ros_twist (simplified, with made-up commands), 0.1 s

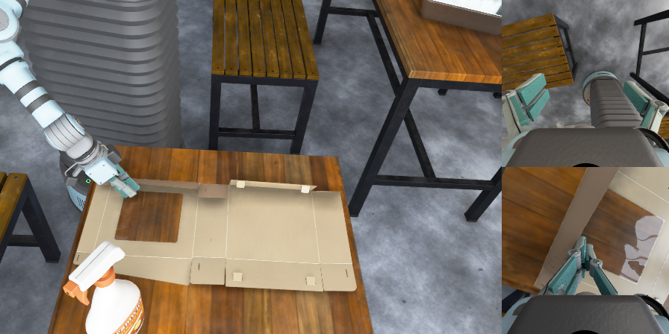R 265 -551 735, 44 15 -89, 54 -83 12, 0. L 552 215 959, 0 0 -100, 0 -100 0, 120. Camera 581 -1193 1610, -3 67 -74, 98 15 10

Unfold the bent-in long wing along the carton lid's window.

right_twist: {linear: {x: -0.007, y: 0.004, z: 0.004}, angular: {x: -0.05, y: -0.26, z: 0.16}}
right_gripper: {position: 0.000}
left_twist: {linear: {x: 0.000, y: 0.000, z: 0.000}, angular: {x: 0.00, y: 0.00, z: 0.00}}
left_gripper: {position: 0.120}
